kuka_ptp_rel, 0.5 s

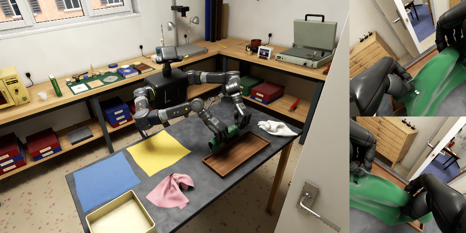R joints 103 29 -75 80 66 -69 48, 673 -85 115, 9 19 -98, 98 13 11, 28, tips 13 20 124, 23 63 127, 3 62 127, -13 51 122, -28 53 109. L joints 108 26 -83 79 69 -65 52, 671 55 114, 8 -19 -98, -98 14 -11, 0, tips 17 -37 124, 20 -52 126, 5 -50 127, -13 -47 122, -27 -49 110. Torso joints 175. Base. Camera 1252 -754 823, -70 46 -54, 59 80 -8

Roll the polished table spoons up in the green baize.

R: PTP_REL {A1 -0.04, A2 -6.73, A3 1.19, A4 -15.82, A5 0.83, A6 4.52, A7 -9.77}
R: GRIP(13.1)
L: PTP_REL {A1 -1.19, A2 -6.80, A3 1.60, A4 -16.12, A5 1.33, A6 4.03, A7 -9.98}
